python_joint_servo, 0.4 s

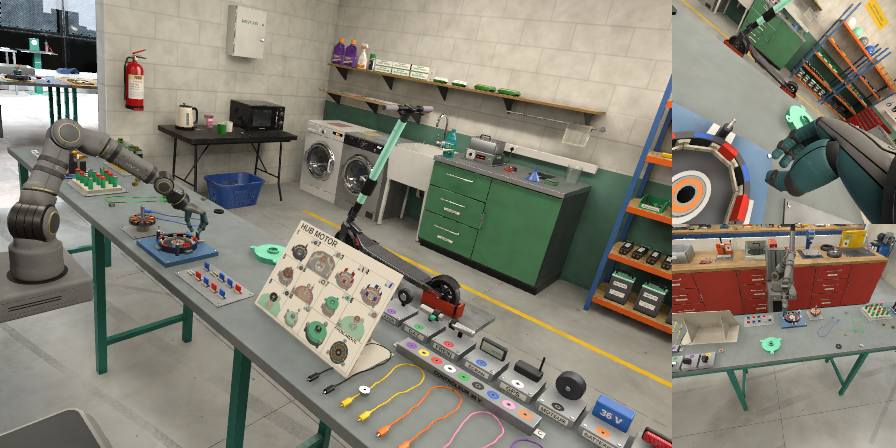R joints -50 31 -55 108 39 17 -8, 563 6 104, 7 2 -100, 95 -31 6, 13, tips 13 26 104, 20 52 106, 5 52 105. Torso joints 553. Base. Camera -276 -1400 773, 70 62 -34, 69 -70 15
arm.servo_j([-0.866, 0.539, -0.968, 1.886, 0.689, 0.297, -0.145])
arm.gripper.move(0.013)
arm.move_thumb(0.013, 0.026, 0.104)
arm.move_index(0.020, 0.052, 0.106)
arm.move_middle(0.005, 0.052, 0.105)
torso.move(0.553)
base.move(0.000, 0.000, 0.000)

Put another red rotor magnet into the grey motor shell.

arm.servo_j([-0.228, 0.271, -0.605, 2.026, 0.935, 0.365, -0.999])
arm.move_thumb(0.013, 0.027, 0.104)
